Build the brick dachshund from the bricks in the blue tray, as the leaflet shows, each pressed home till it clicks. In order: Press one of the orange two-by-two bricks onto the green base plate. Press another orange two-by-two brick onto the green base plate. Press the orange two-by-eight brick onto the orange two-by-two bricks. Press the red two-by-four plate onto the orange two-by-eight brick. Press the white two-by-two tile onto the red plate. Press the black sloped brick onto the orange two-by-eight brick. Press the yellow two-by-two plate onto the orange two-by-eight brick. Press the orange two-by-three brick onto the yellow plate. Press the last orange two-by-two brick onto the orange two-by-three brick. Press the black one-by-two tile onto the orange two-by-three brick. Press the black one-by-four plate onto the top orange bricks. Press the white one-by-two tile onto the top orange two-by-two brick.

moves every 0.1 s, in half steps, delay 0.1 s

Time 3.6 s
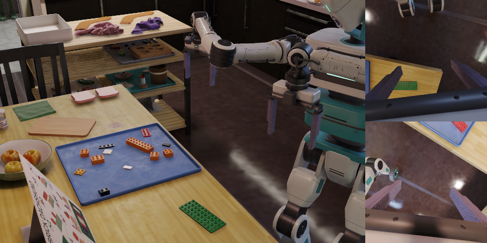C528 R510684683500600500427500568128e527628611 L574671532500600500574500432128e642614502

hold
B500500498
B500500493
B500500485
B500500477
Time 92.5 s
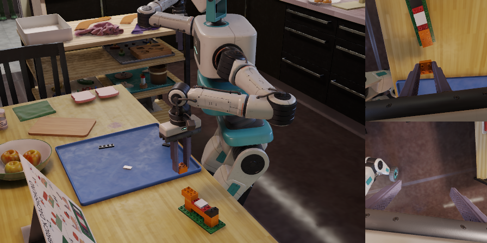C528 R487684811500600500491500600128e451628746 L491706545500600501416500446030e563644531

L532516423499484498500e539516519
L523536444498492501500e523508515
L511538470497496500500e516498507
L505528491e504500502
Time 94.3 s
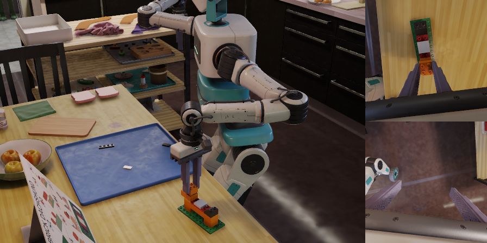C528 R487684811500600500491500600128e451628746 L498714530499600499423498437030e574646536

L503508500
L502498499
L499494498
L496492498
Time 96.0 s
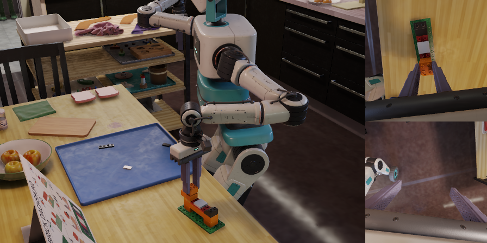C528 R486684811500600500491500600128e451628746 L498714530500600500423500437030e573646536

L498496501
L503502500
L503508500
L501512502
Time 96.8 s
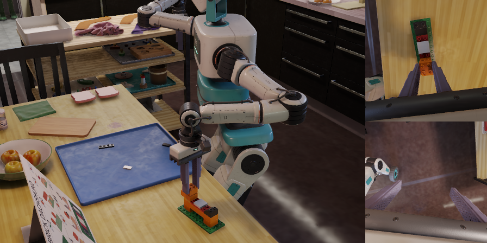C528 R487684811500600500491500600128e451628746 L498715530500600500423500437030e573646536

L503514500
hold
L503512500
L503506500
L502502499502500499516
L502500499
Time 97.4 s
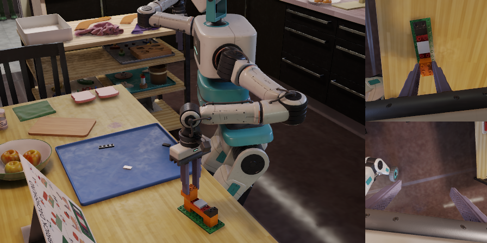C528 R486684811500600500491500600128e451628746 L498716530500600500423500437030e573646536

L501500502500500500500
hold
L500498500
L499488498
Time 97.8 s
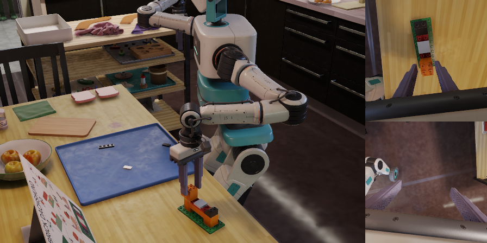C528 R486684811500600500491500600128e451628746 L498715530500600500423500437046e573646536

L497472503
L487454516500502500500
L474444535500506500500e473500486
L458460562500514500500e452496477
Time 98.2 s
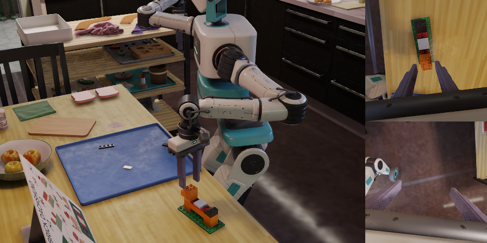C528 R487684811500600500491500600128e451628746 L496708532500600500422500438046e572645535

L446486582500524500497e432488471
L444506592502530499500
L446512595503534500500
L453514599501536502500
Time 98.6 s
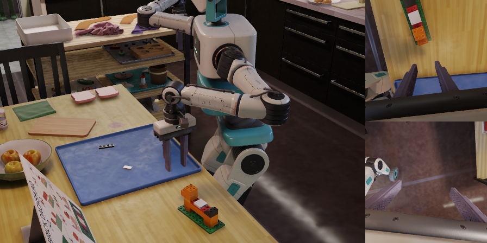C528 R486684811500600500491500600128e451628746 L483706553500600500410500456043e553641528

L458514603501536502500
L464514603501536502500
L471516605503536500500
L476514606503536500500
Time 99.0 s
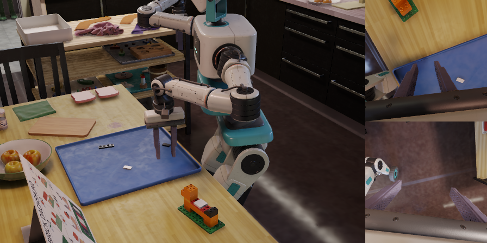C528 R486684811500600500491500600128e451628746 L476708573500600499402500479043e537637526

L481514608501536502500e383480520
L486514608501534502500e378478535
L490512610503534500500
L495512609503536500500
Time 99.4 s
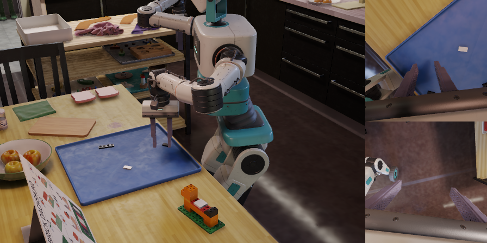C528 R486684811500600500491500600128e451628746 L472712596500600499400500506043e510633530

L500514609502536499500
L505516608500534500500
L509522604501532502500
L512534592503526500500e422516584
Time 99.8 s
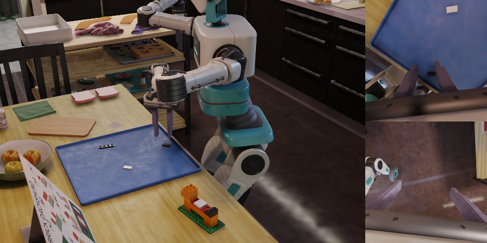C528 R486684811500600500491500600128e451628746 L472715620500600499405501532043e484632545

L510544575503516500500
L506542545
L503532519503502500500
L500516506
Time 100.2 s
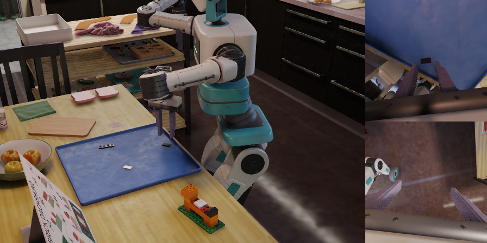C528 R486684811500600500491500600128e451628746 L474723634500600500409500542043e470637561

hold
L500500500
hold
L502502499
L500508500500502500500
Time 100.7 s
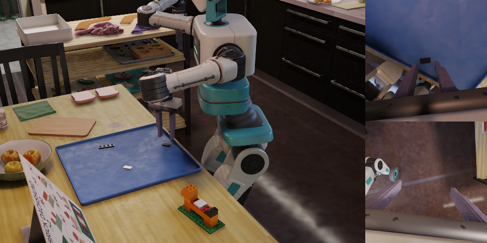C528 R486684811500600500491500600128e451628746 L474725634500600500409500542043e470639561

L499518498
L499528498500502500500
L500536500500502500500
L500532500
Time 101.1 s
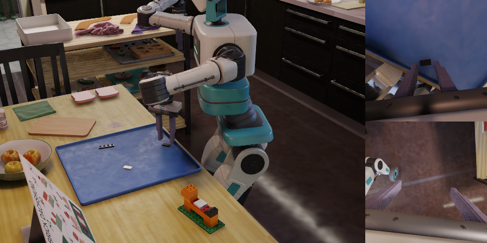C528 R486684811500600500491500600128e451628746 L474730634500600500410500544043e470641561

L500520500
L500510500
hold
hold
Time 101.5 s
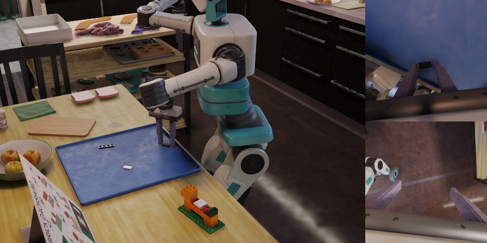C528 R486684811500600500491500600128e451628746 L474734634500600500410500544043e470644562

L500498500500500500460
L500498500500500500460
L500500500500500500460
L500500500500500500461
hold
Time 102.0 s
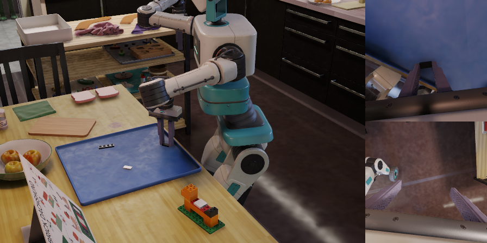C528 R486684811500600500491500600128e451628746 L474733634500600500410500544031e470644562

hold
L500498500
L500488500
L497474497
L496454480500498500500
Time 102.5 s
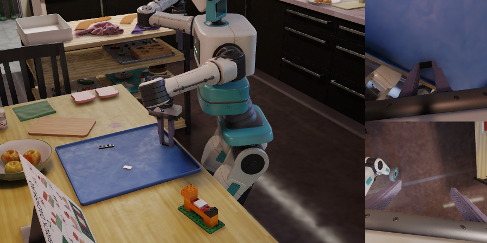C528 R486684811500600500491500600128e451628746 L474732634500600500410500544031e470643562

L495440460500494500500
L490444432500484500500
L489456412499474498500e574462417
L492468400499466498500
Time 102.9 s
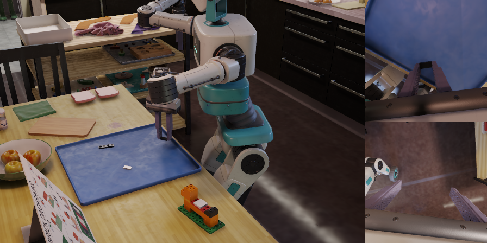C528 R486684811500600500491500600128e451628746 L472720623500600501407499536031e477636552

L495476397497464500500
L498480398497464500500
L502480399499464498500
L506478398500464500500
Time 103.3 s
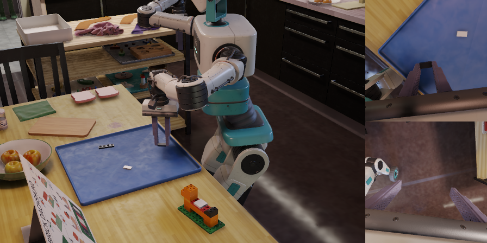C528 R486684811500600500491500600128e451628746 L472714598500600501400500506031e506633531

L510478397498464501500
L515480399497464500500
L519480401497464500500
L524478401499464498500
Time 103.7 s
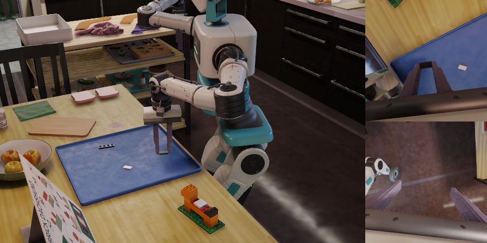C528 R486684811500600500491500600128e451628746 L474710578500600501402500482031e526635526

L528478403499464498500
L533478405497464500500e588526512
L535478405497464500500
L541482406499464498500
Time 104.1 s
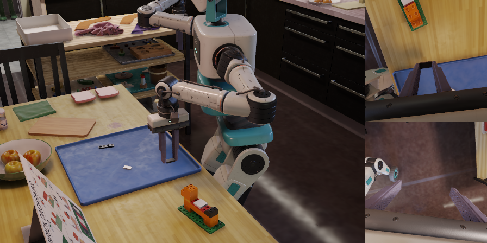C528 R486684811500600500491500600128e451628746 L481705557499600501410500456031e548640527

L545490407499468498500
L543512420497476500500
L535532439497486500500e545516520
L521538466499494498500
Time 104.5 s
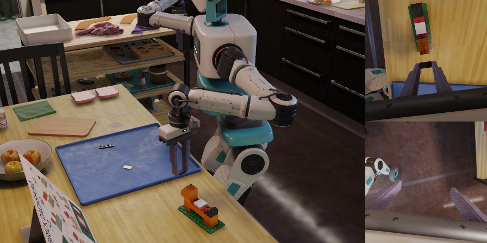C528 R487684811500600500491500600128e451628746 L491706537500600500422500437031e566646533

L505530488
L502516499
L498506501
hold
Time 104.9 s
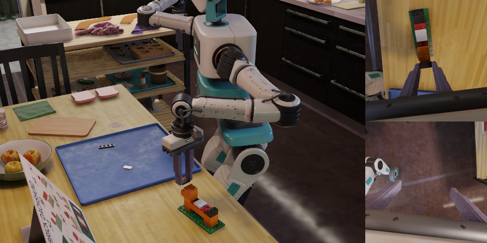C528 R486684811500600500491500600128e451628746 L492710536500600500423500436031e567646533

hold
L500508500
L500518500
L504522499
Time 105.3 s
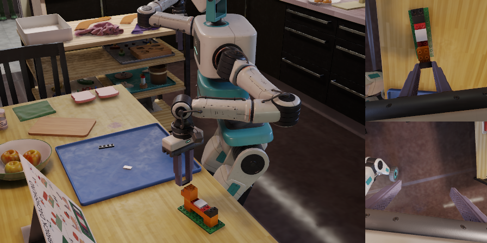C528 R486684811500600500491500600128e451628746 L492712536500600500423500436031e567646533

L507522499
L504518499
L502516499
L500510500
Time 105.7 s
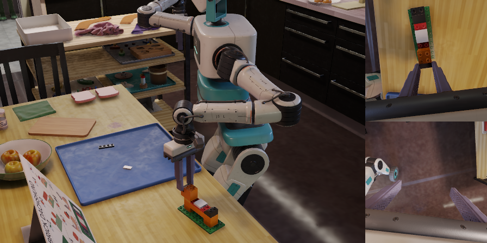C528 R486684811500600500491500600128e451628746 L493716536500600500423500437031e568645533

hold
hold
L500508500
L500510500
hold
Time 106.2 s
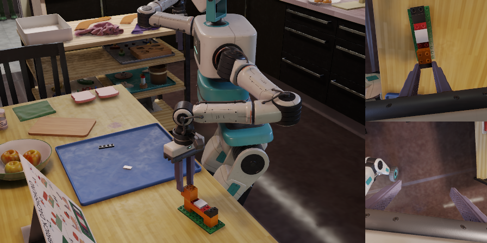C528 R487684811500600500491500600128e451628746 L493717536500600500423500437031e568645533

hold
L500504500
L500500500500500500515
hold
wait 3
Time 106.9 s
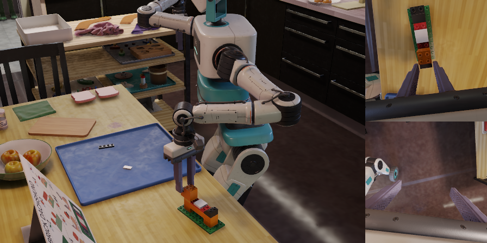C528 R486684811500600500491500600128e451628746 L493717536500600500423500437045e568645533

hold
L500498500
L500488500
L500474503e501508502
L494452508e493510498
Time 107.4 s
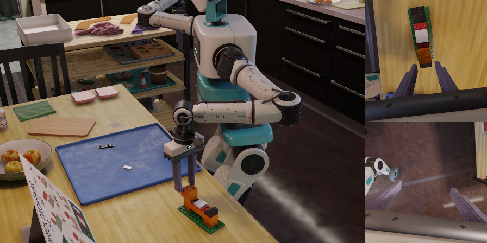C528 R486684811500600500491500600128e451628746 L493715536500600500423500437046e568645533

L483438520
L462450545500504500500
L444474567500506500533
L433494579502508499500
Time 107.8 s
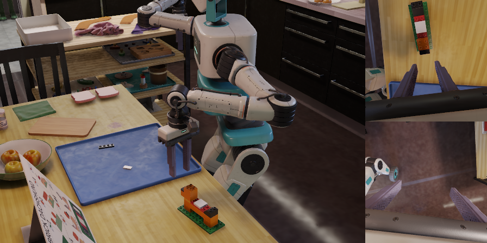C528 R487684811500600500491500600128e451628746 L487704543500600499422499438046e563645531

L432506581502510499500
L433510579500512500500
L433512579501512502500
L432512581501510502500
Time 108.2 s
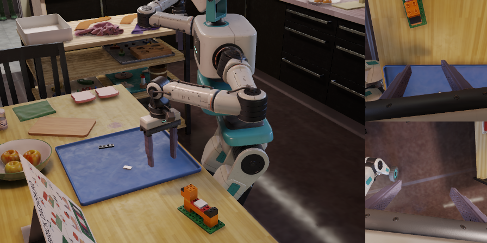C528 R486684811500600500491500600128e451628746 L470706562500600499416500445079e535637526

L432512581501510502500
L433512579501512502500e390474522
L433510579501512502500
L432508581501512502500
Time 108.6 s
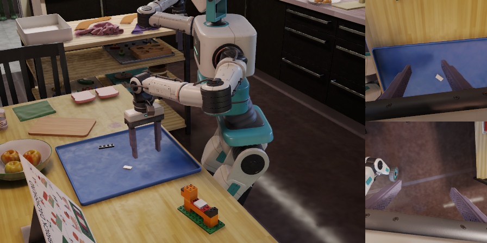C528 R486684811500600500491500600128e451628746 L457708578500600499413500451079e516633528

L432512581501512502500
L433512579501510502500
L433510579501510502500
L433510579501512502500e419498562
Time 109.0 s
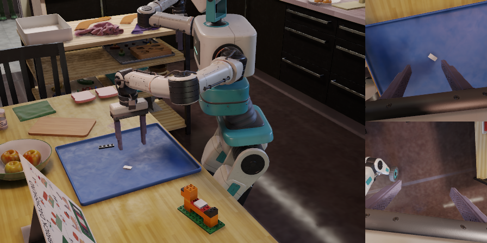C528 R486684811500600500491500600128e451628746 L443711595500600500409500459079e493630538

L433512579501512502500e424498569
L431512579501512502500e428504576
L433512579501512502500e436510577
L435516578501510502500e442512583
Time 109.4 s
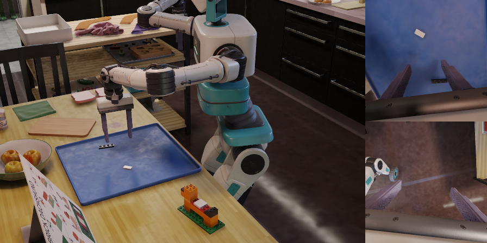C528 R486684811500600500491500600128e451628746 L428713613501600500405501467079e476630554

L435520575500508503500
L445534565500506503500
L456544550501504502500
L475542529
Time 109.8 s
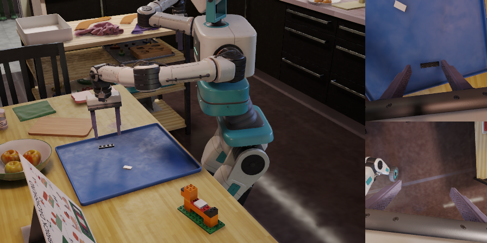C528 R486684811500600500491500600128e451628746 L415719628501600500404501473079e464634572

L489530512
L497516500
hold
hold
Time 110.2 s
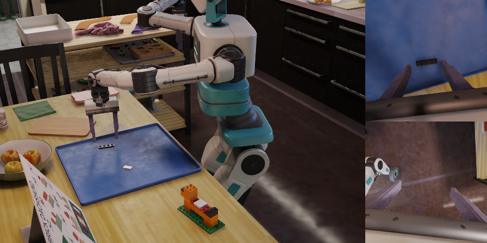C528 R486684811500600500491500600128e451628746 L412725631500600500404500473079e462639578

hold
L500508500
L499518498
L499530498
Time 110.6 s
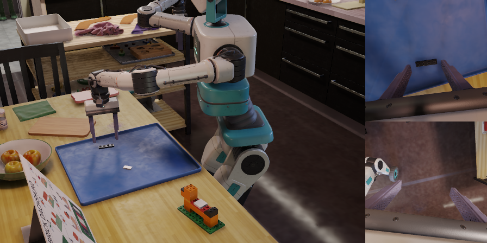C528 R486684811500600500491500600128e451628746 L412726631500600500404500473079e462639577

L499536498
L500532500
L500520500
hold
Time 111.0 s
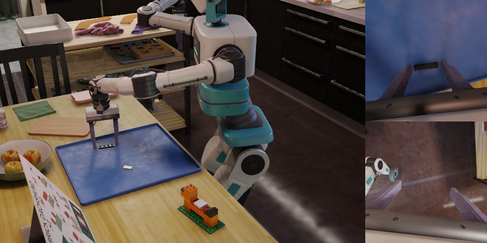C528 R486684811500600500491500600128e451628746 L412733631500600500404500473079e462643578

L500502500
L500500500500500500460
L500500500500500500460
L500500500500500500460
L500500500500500500460
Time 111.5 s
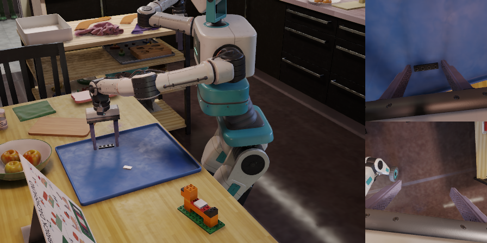C528 R486684811500600500491500600128e451628746 L412734631500600500404500473070e462644579

L500500500500500500490
L500500500500500500490
L500498500500500500490
L500486500
L500470497e500476494
L514450483500498500500
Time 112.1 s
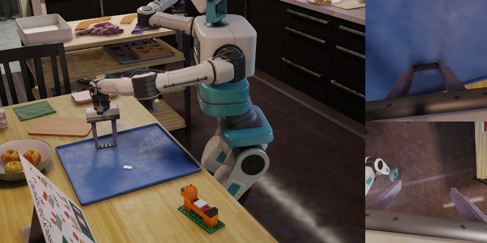C528 R486684811500600500491500600128e451628746 L412731631500600500404500473063e462642578

L530438464
L547446445500496500500
L560460426499494498500
L568472417500490497500e558474410
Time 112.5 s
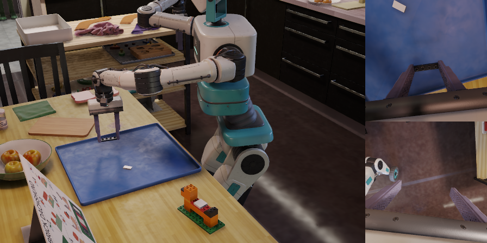C528 R486684811500600500491500600128e451628746 L420720621499600500404499471063e469634563

L570480415500488497500
L571484417499490498500
L571484414499490498500
L571482414500488497500
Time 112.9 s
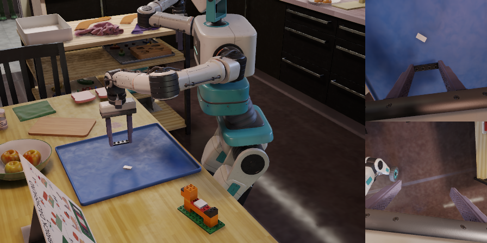C528 R486684811500600500491500600128e451628746 L433716605499600500407499464063e480632548

L571482414500488497500
L570482415499490498500e597494445
L570482415499490498500
L570482415499490498500
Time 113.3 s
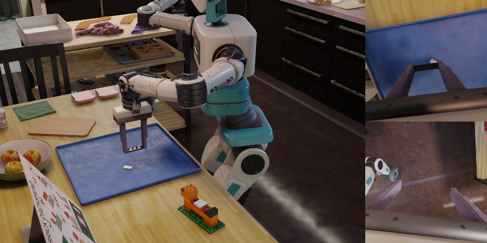C528 R486684811500600500491500600128e451628746 L449711587499600501410499456063e502631534

L570482412499488498500
L570484412499488498500
L570484415499490498500e613522489
L570482415497490497500
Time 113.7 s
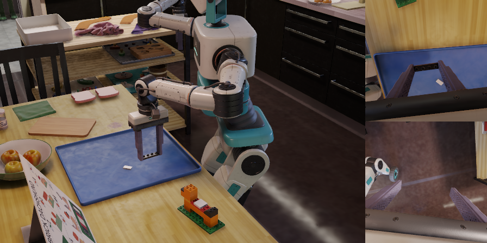C528 R486684811500600500491500600128e451628746 L467707566499600501415499448063e534637526

L570482415499488498500
L570484412499488498500
L570482412499490498500
L571484414499490498500
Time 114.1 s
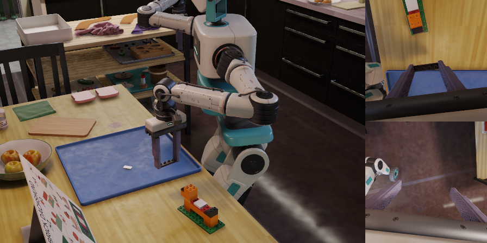C528 R487684811500600500491500600128e451628746 L482703547499600500419499441063e558644529

L568492417499490498500e573528531
L560514426e558524529
L546536440499498498500e543516524
L527540464499498498500
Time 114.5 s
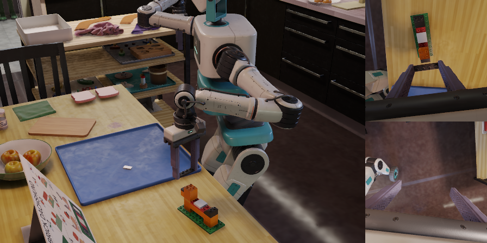C528 R487684811500600500491500600128e451628746 L496704531500600501423500437063e572649536

L510532487
L502518499
hold
hold
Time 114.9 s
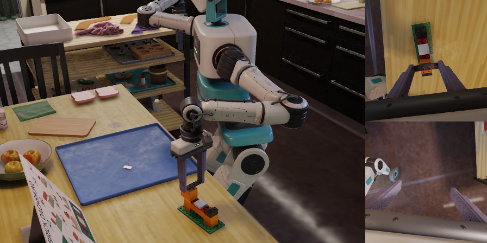C528 R486684811500600500491500600128e451628746 L499710528500600500423500436063e573649536

L500502503
L501506504
L503510503
L501512502
L500514500
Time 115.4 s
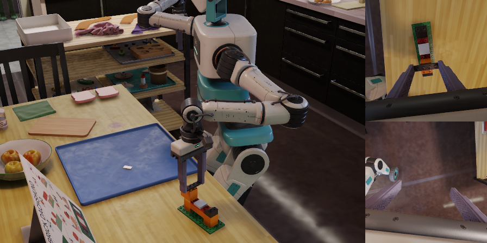C528 R486684811500600500491500600128e451628746 L499711528500600500423500436063e574649537

L500512500
L500512500
hold
hold
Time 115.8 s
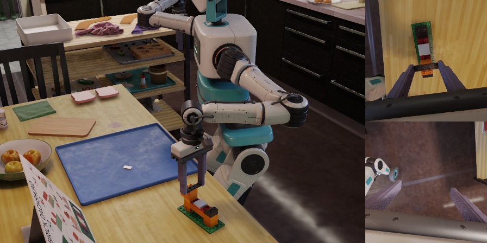C528 R487684811500600500491500600128e451628746 L499712528500600500423500436063e574648537

L500504500
L500502500500500500515
L500500500
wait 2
L502498499
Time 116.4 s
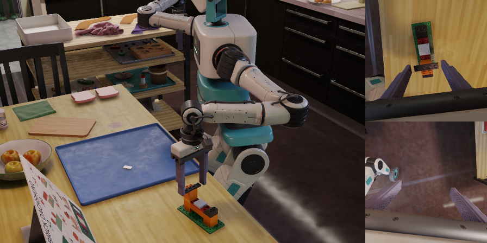C528 R486684811500600500491500600128e451628746 L499712528500600500423500436078e574648537

L502488499
L497476503
L484462516500502500500
L470454533500508500469e465500483
